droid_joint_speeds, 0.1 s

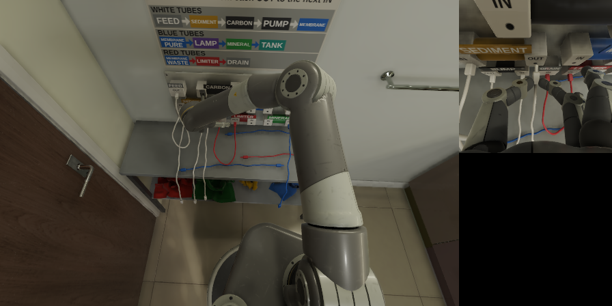R joints -22 68 45 92 83 -62 39, 581 520 980, 62 17 -76, 26 -96 0, 7, tips 0 -15 175, 30 95 176, 0 15 178, -30 95 176. Torso joints 928. Base. Head 22 60. Camera 2 182 1780, 47 19 -86, 37 -93 0

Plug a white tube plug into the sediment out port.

[0.00, 0.00, 0.00, 0.00, 0.00, 0.00, 0.00, 1.00, 0.000, 0.000, 0.000, 0.000, 0.000, 0.000, 0.000, 0.000, 0.000, 0.000, 0.000, 0.000, 0.000, 0.000, 0.000, 0.00, 0.00, 0.00]
